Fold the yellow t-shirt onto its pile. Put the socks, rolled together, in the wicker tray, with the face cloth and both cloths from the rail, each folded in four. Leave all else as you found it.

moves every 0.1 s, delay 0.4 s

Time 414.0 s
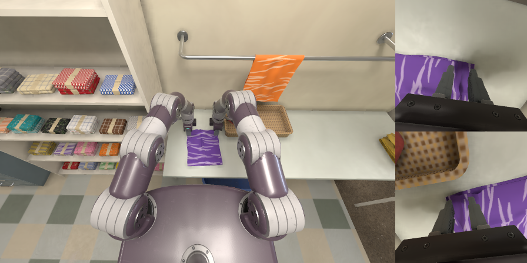C557 R530711383499600501500501400031e536600338 L487711381500600501500499600030e475602336 E500557

R496491480500514501500 L499496500501511500500
R496490477500517501500 L499495499501512500500
R496492477499518501500 L499496499500512500500
R496493478499518501500 L499496500500513500500
R495493480499517501500 L499496501501513500500
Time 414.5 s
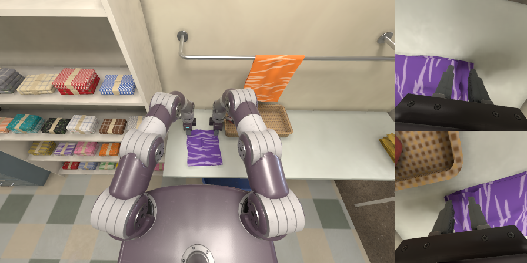C557 R529709381499600500493500400031e536598338 L487710381500600500506500600030e475601336 E500557

R495494479499517500500 L499497500501512500500
R495495479499517500500 L499497500501512501500
R495496479499517501500 L500497500500512501500
R494496481500517501500 L500497500500513500500
R494497481500517501500 L500498500501513500500
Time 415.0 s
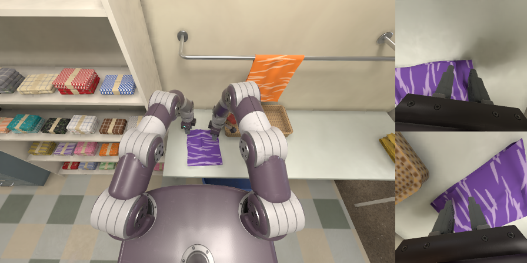C557 R527705370497600500462499408031e535588335 L487708382500600501529499596030e475599336 E500557

R494498481499517501500 L500498500501512500500
R494499481499516501500 L500499500500513500500
R494500482499514500500 L500499500500514500500
R493501482499514500500 L500499500501514501500
R493501482499514500500 L500499500501514501500
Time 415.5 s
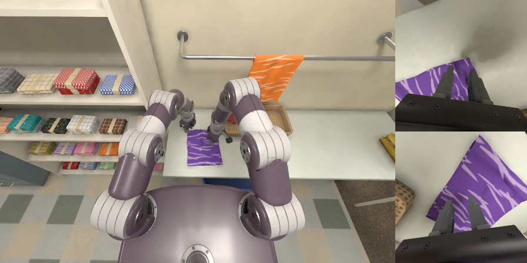C557 R524704360496600501435498424031e532583332 L487708382500600502550498586030e475598336 E500557

R493501482499514500500 L500499500501514501500
R493502483499514500500 L500499500500514500500
R492503483500514500500 L501499500500514500500
R492504483500514500500 L501499501501515500500
R491504484499514501500 L501499501501515501500
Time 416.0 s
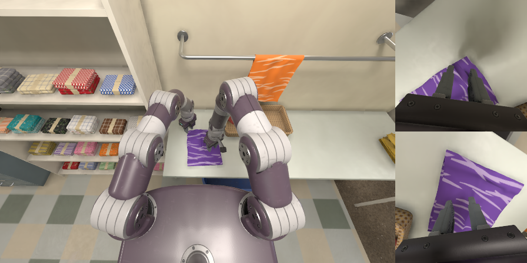C557 R521704351496600500417497445031e529580329 L487708383500600503571498571030e475598336 E500557

R491505484499515501500 L501499500501514501500
R491506484499515500500 L501499500501514500500
R491506485499514500500 L501498500500514500500
R491507485500514500500 L501499500500514501500
R491507486500513500500 L502499500501513501500
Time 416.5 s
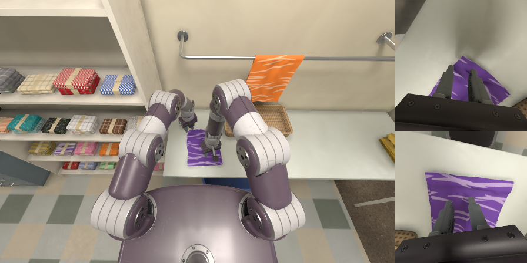C557 R516707343496600500405496469031e524581327 L487708384500600503587499549030e475599336 E500557

R495504491500508501500 L502499500501509500500
R498501496
L500499499
hold
R500500499
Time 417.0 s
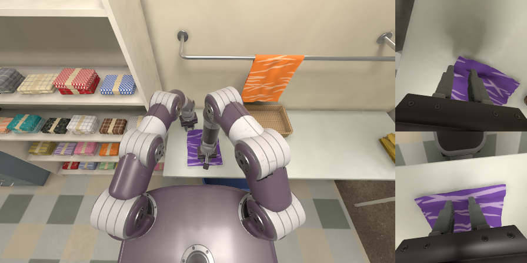C557 R512711335497600500400497494031e519584323 L488708384500600504596499526030e476599336 E500557

R501507499500500499500
R501513499500500498500
R501515499500500498500
R501512499500500498500
R501509499
R500507498
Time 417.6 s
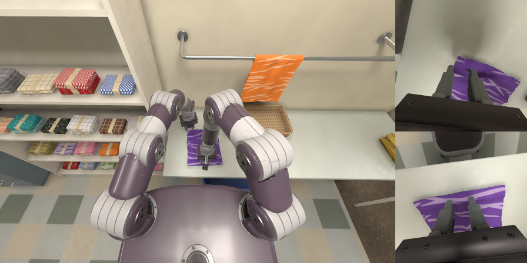C557 R512712335496600501400496495031e519586322 L488708384500600504597499525030e475599336 E500557

R500505499
R500503499
R500501500
hold
hold
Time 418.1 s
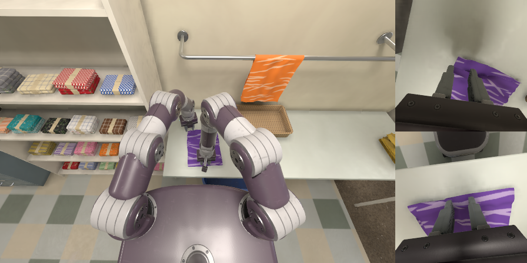C557 R512719335499600500400499495031e517592325 L488708384500600504597499525030e476599336 E500557

hold
R500501500500500500494
hold
R500501500500500500497
hold
R500501499500500500494
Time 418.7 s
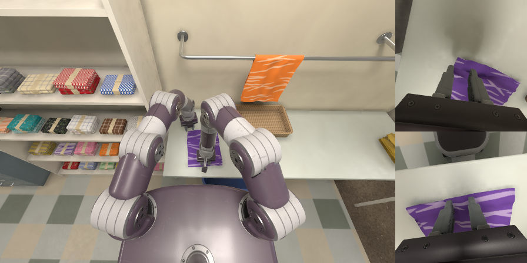C557 R512719335499600500400499495031e517592325 L488708385500600504597499525030e476599336 E500557

hold
hold
hold
R500501499500500500494
hold
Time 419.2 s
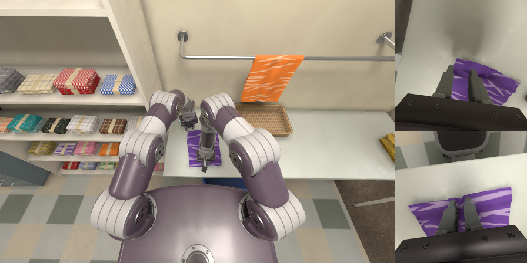C557 R512719335500600500400500495018e516592326 L488708385500600504597499525030e475599336 E500557

hold
hold
R500501499500500500496
hold
hold
hold
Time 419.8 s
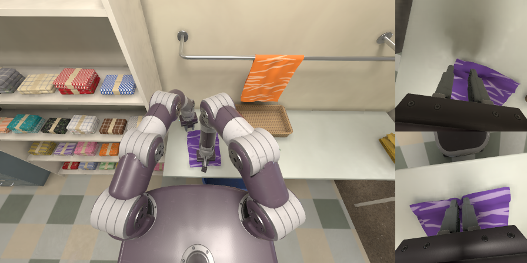C557 R512719335500600500400500495012e516592326 L488708385500600504597499525030e476599336 E500557

R500501499500500500497
hold
hold
hold
R500501499500500500497
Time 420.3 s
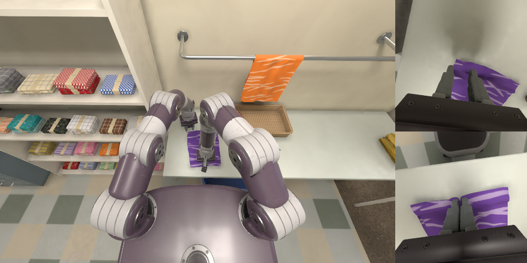C557 R512719335500600500400500495003e516592326 L488708385500600504597499525030e475599336 E500557

hold
R500500499500500502500 L507499500500501500500
R500499499500500506504 L519500500500503500500
R501499498500500509500 L527501500500505500500
R502498497500500510500 L528502500500506500500
R502497497500500510500 L525502501500506500500
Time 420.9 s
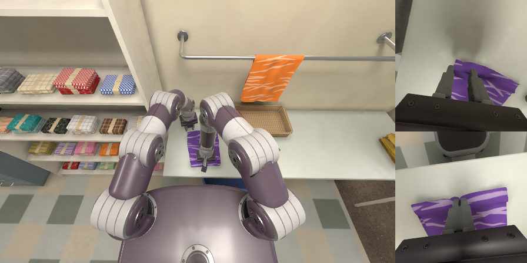C557 R512719335500600500400500495003e516592326 L488708385500600504597499525030e475599336 E500557

R500496498500500510500 L522503501500506499500
R499497499500500507500 L518505500501505499500
R499498499500500504500e509505489 L516505500501505499500e505506500
L511505500500506499500
L507506499500506500500
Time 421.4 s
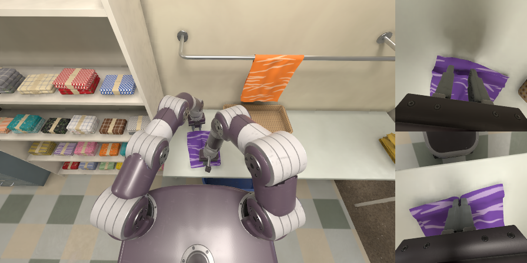C557 R512718335485599500401486495003e528595315 L500709385500600504599499517030e482604335 E500557

L504508499501504500500
L502510499e499516497
L500512499
L499511499
L499510499
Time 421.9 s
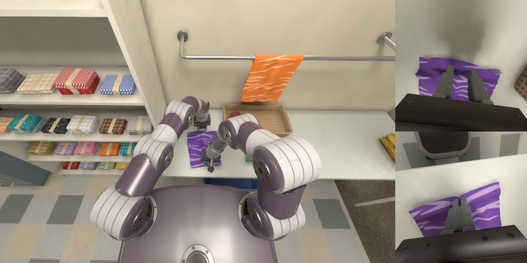C557 R512718335478598500402478495003e532596310 L507712386501600503600499506030e486609335 E500557

L500507500
L500505499
L500503499
L499502499
hold
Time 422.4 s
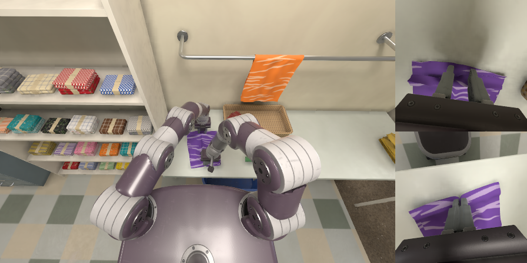C557 R512718335478598500402478495003e532596310 L508718386501600504600498505030e486617334 E500557

hold
hold
L500496499
L500492497
L500492493499498500500
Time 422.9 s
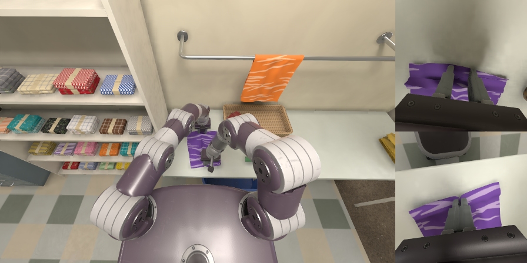C557 R512718335478598500402478495003e532596310 L508720386502600504600498505030e486619334 E500557

L500495489498495500500
L500499491
L500502496499498500500
L500505499
L500507500
L500505499
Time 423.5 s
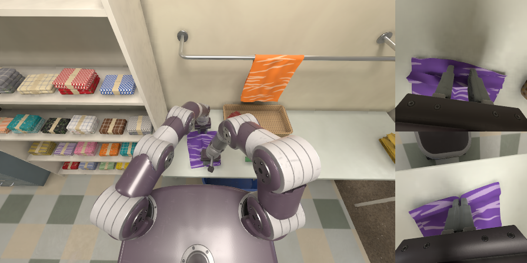C557 R512718335478598500402478495003e532596310 L508717384501600503600498508030e486614333 E500557

hold
hold
L499501499500500500496
hold
hold
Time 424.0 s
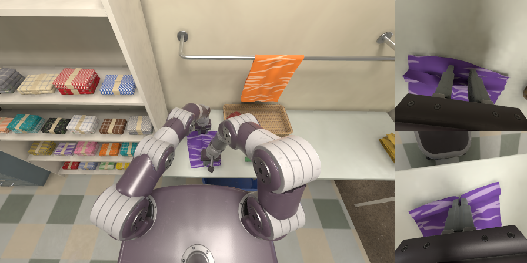C557 R512718335478598500402478495003e532596310 L508720383501600502599498510030e486617333 E500557

hold
L500501499500500500494
hold
hold
L499501499501500500494
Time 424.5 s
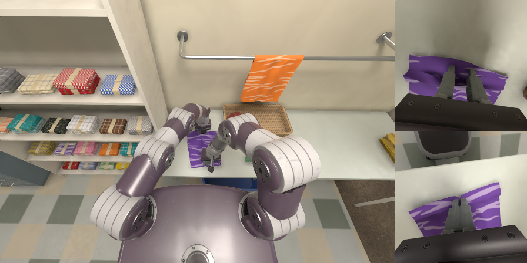C557 R512718335478598500402478495003e532596310 L508720383501600502599498510026e486617333 E500557

hold
hold
hold
L499501499500500500495
L499501498
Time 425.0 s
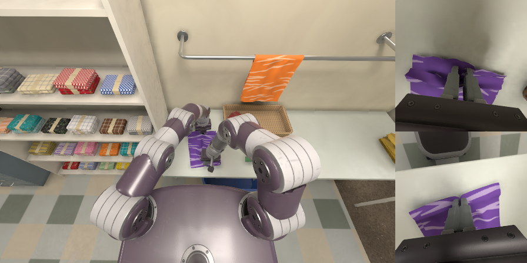C557 R512718335478598500402478495003e532596310 L508720383502600502599498510014e486617333 E500557

hold
hold
L499501498500501500497
hold
L499501499500500500504
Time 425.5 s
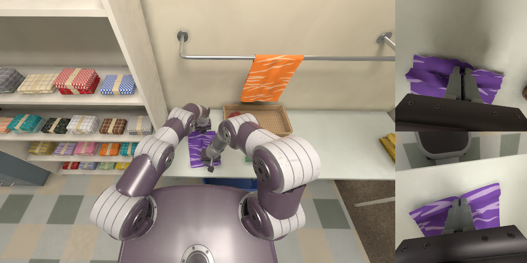C557 R512718335478598500402478495003e532596310 L508720383502600502599498510009e486617333 E500557

hold
L499501499500500500497
L499501498
hold
hold
hold
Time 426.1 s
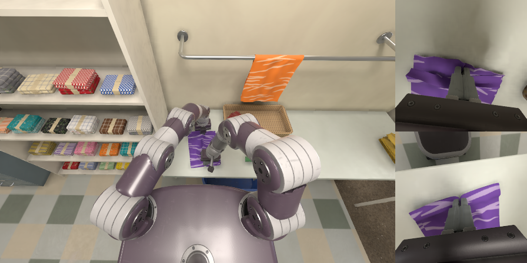C557 R512718335478598500402478495003e532596310 L508720383502600502599498510004e486617334 E500557

L499501499500500501504
L499500499
L499498498
R500498499 L500495498
R500495499 L500492498
R500491499 L500488499
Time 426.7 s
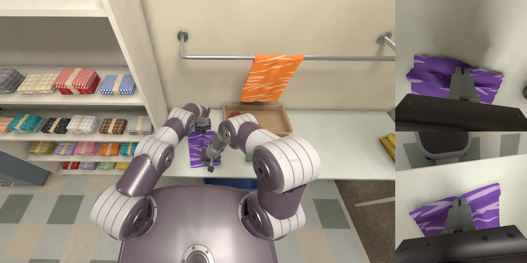C557 R512718335478598500402478495003e532596310 L508720383502600502599498510002e486617333 E500557

R500488499 L499485499
R500489499 L499486499
hold
hold
hold
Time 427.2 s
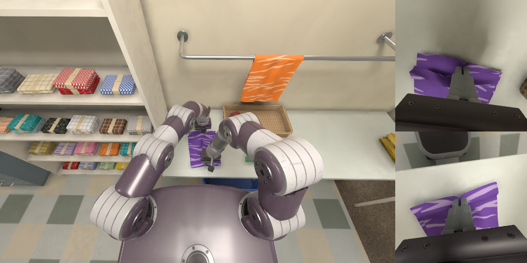C557 R512715335478598501402478495003e532595310 L508716383502600502600498510002e486614333 E500557

L500499499
R500495499500499499500 L500495499
R500489499501497499500 L499488499501499500500
R500485499501496498500 L499484499501498500500
R501484498501497498500 L499482498501498501500
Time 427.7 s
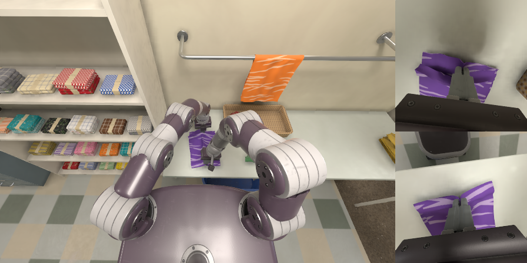C557 R512713335478598500402478495003e533592309 L508714383502600502600498510002e486611333 E500557

R502484499500497498500 L498483498501498501500
R502484499500496498500 L498483499
R502484500501496498500 L497483499501499500500
R502484499501496498500 L497482498501498501500
R503483499500495498500 L496482497501495501500
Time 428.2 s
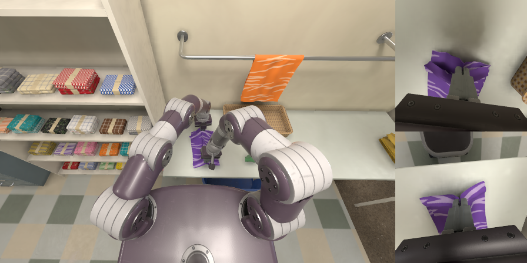C557 R512707335481598501402481490003e532587309 L508707383501600504599499512002e486605333 E500557

R505482499501491498500 L495481497500492500500
R507481501501489497500 L493480497500489499500
R509480501501488497500 L491480496500488499500
R511481502501488497500 L489480495500487500500
R512482502502487497500 L488481494499487500500
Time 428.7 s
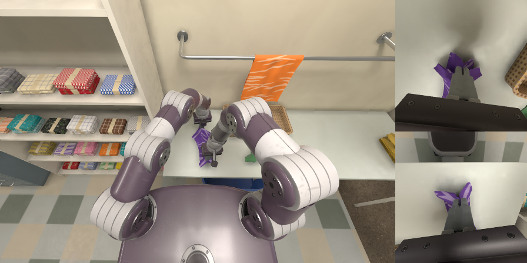C557 R514698335484599500403484482003e532578308 L506698382500600506598499518002e486595332 E500557

R511484502502487497500 L489484494499488499500
R511488503501488497500 L489488494500488499500
R510492504501487498500 L490491494500487499500
R509495504501484498500 L491494494499484499500
R509496505502483498500 L492496492499483499500
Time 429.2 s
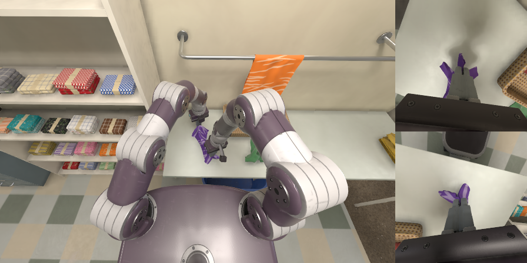C557 R519688336489599500409490460003e535569306 L501688380500600506592498540002e483585330 E500557

R509497506502483498500 L492497491500483499500
R508497507502483498500 L492497490500482499500
R507497508502482498500 L492497489500482500500
R508497510502482498500 L492497489500482499500
R508498511502483498500 L493498489499483499500
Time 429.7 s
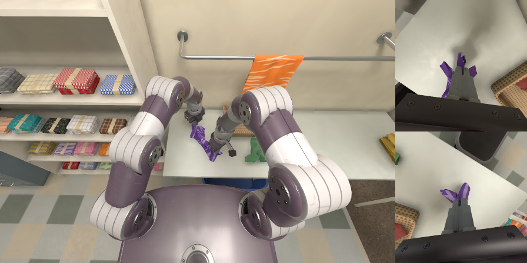C557 R525685339492600500423494436003e537567305 L497685377501600506578496563002e480579328 E500557

R507498511502483498500 L493498488499483499500
R507498512502482497500 L493497487500483499500
R507498513502482498500 L493497486500482499500
R507498514502483498500 L493498485500482499500
R507498514502483498500 L493499485500483499500
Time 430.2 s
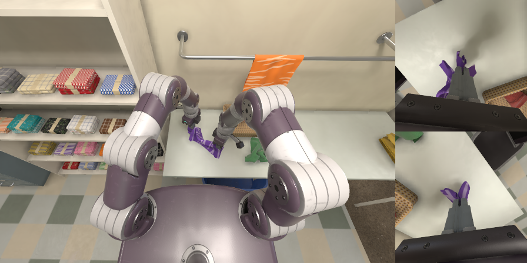C557 R529684344495600501447498415003e539567307 L493684372500600505553495585002e478574326 E500557

R507498516502482498500 L494499484499483499500
R506498517502482498500 L495499484499483499500
R506499517502483498500 L494499483499482499500
R504499513502487499500 L496499486500486499500
R502499506502493499500 L498499492
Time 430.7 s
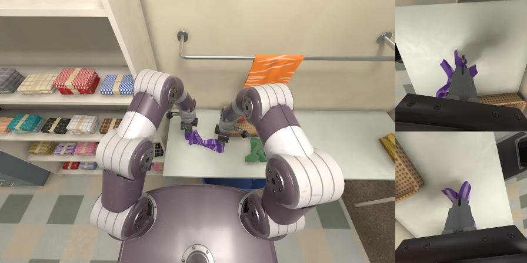C557 R533684352498600503478503403003e540569310 L489684365500600506523494597002e476570323 E500557

hold
hold
hold
hold
hold
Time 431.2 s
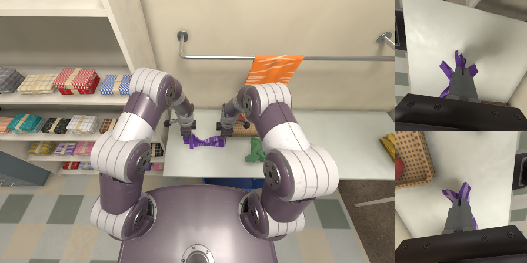C557 R535683359500600506500506400003e541571313 L487683359500600506501494600002e475567320 E500557

hold
hold
hold
hold
hold
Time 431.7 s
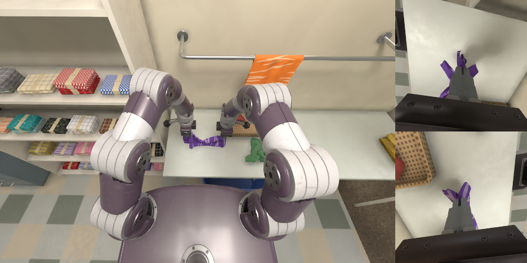C557 R535683359500600506500506400003e541571313 L487683359500600506501494600002e475567320 E500557

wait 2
L499499499500499500500
B500496500
L500499499 B500487500
B501477500
B501468500
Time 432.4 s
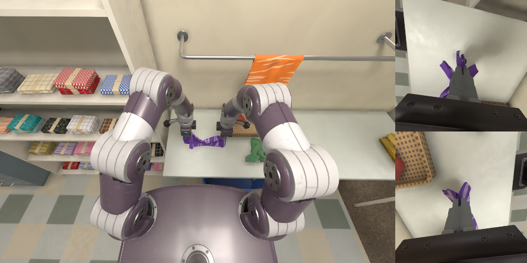C557 R535683359500600506500506400003e541571313 L487683359500600506501494600002e475567320 E500557

B501460499
B500452499
B501445499
B501439500
B501435500
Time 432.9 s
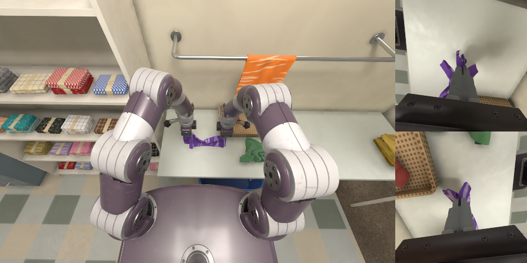C557 R536683359500600506500506400003e540571313 L488683359500600505500495600002e474567320 E500557

B501431499
B501429499
B501429499
B501430499
B501431499
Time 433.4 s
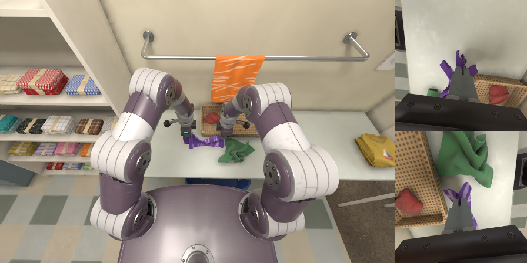C557 R535683359500600506500506400003e538571313 L488683359500600505500495600002e472567320 E500557

B501434499
B501439499
B501446500
B501452500
B501460499
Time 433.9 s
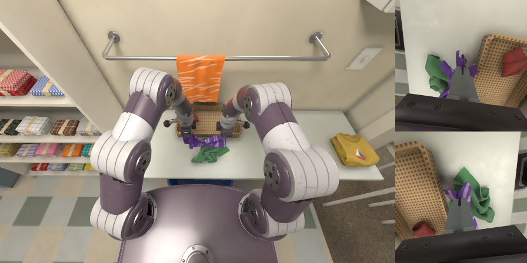C557 R535683359500600506500506400003e537571313 L487683359500600505500495600002e471567320 E500557

B501468499
B501477500
B500487500
hold
hold
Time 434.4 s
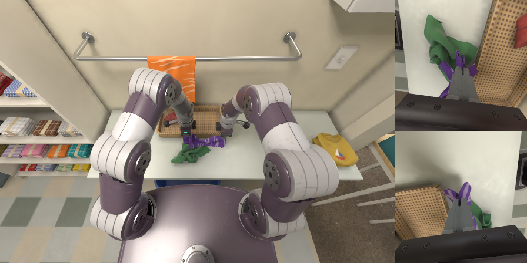C557 R534684359499600506500506400003e538571313 L487683359500600505500495600002e472567320 E500557

hold
hold
hold
hold
hold
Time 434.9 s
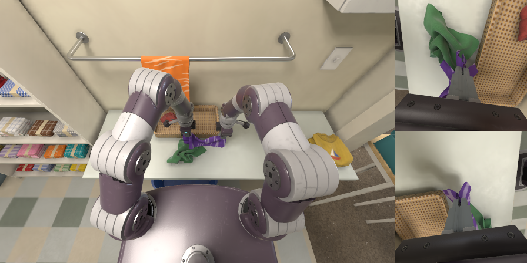C557 R535683359500600506500506400003e541571313 L487683359500600506500494600002e475567320 E500557

hold
hold
R495501500502500501500 L494500500502500499500
R491502500504500501500 L488502500504500499500
R489503500505499501500 L485502500505500499500
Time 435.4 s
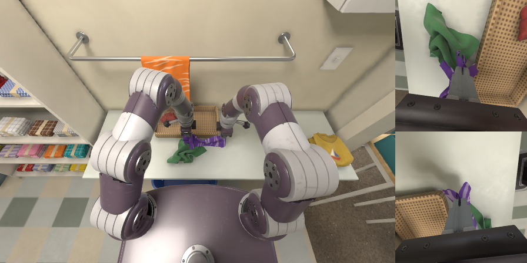C557 R535683359500600506500506400003e541571313 L487683359500600505500495600002e475567320 E500557

R489502500505499502500 L485502500506500499500
R489502500505500502500 L486502500506500499500
R489502500505500502500 L486502500505499499500
R489502501505500502500 L486502500505499499500
R489503501505500502500 L485502500505500499500
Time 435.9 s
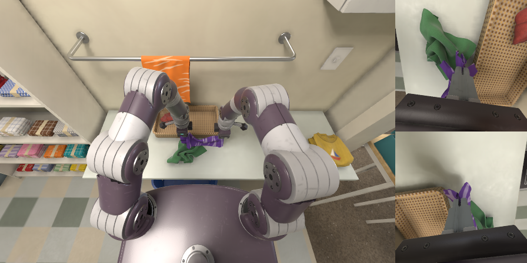C557 R532685359498599511501511401003e540571312 L483684359502599511501489599002e473566320 E500557

R489503500505499502500 L485501500505500499500
R490502499505499502500 L486501500505500499500
R494501499 L491500500
R498500499
hold
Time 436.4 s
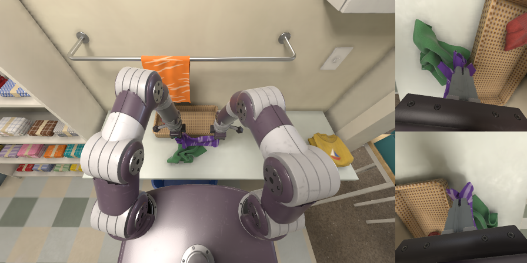C557 R526687360495598520500520402003e537572311 L475686360504598520500480598002e468566320 E500557

hold
hold
hold
R501499499 L501499499
hold
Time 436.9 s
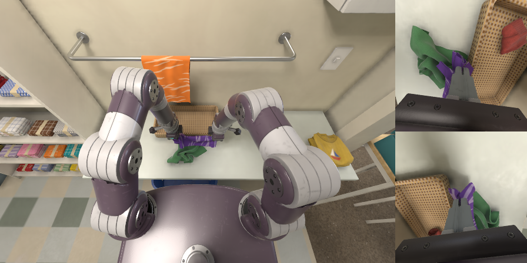C557 R524687360494597523500523403003e536572310 L472686360504597524500476597002e465566320 E500557

L501500499
hold
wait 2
R500506496 L500505496
R500512494 L500512494
R500514495500500499500 L500514495
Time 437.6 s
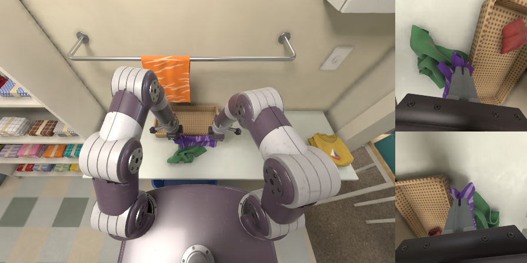C557 R524687360494597523500523403003e536572310 L473687360504597524500476597002e466566321 E500557

R500512497 L500512497
R500510497499500500500 L499510497499500500500
R501508498 L499509498
R501506501 L500506502
R500505505502500500500 L500504505501499500500
